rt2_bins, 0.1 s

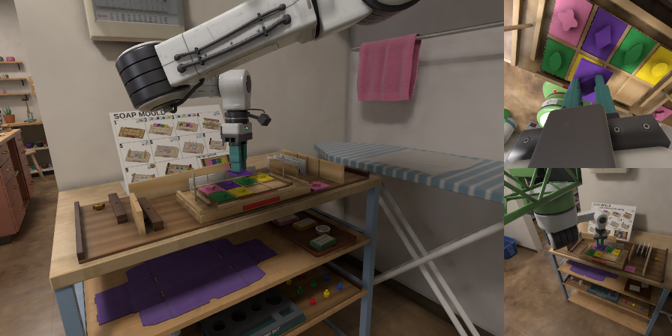R 734 36 952, -4 6 -100, 59 -80 -7, 23. Base. Camera 25 407 1162, 83 -49 -26, -51 -86 -5

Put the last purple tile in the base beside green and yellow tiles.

0 125 118 122 129 130 128 255 128 128 128
